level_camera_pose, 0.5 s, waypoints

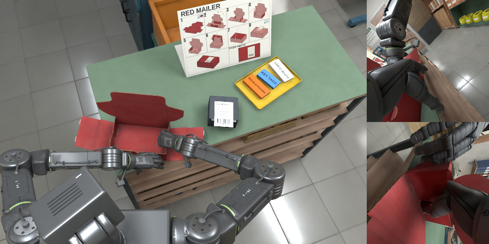R -39 1229 525, 3 82 58, -100 1 5, 0, tips 9 32 104, 17 43 104, 2 43 105, -10 42 102, -23 42 91. L -102 1215 391, 14 99 4, -96 15 -23, 81, tips 13 10 103, 18 -89 104, 3 -89 105, -11 -90 102, -22 -87 85. Base. Camera 1246, 2 90 44, 100 -2 0
R490807381503582558400501505000t500500500i500500500m500500500r500500500l500500500 L474804348514599504404515477081t500500500i500500500m500500500r500500500l500500500 B500500500

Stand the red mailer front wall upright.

R490809381515573567401515506000t506523490i500492496m501494497r500498499l499499500 L474804349514599503404514477081l495504503
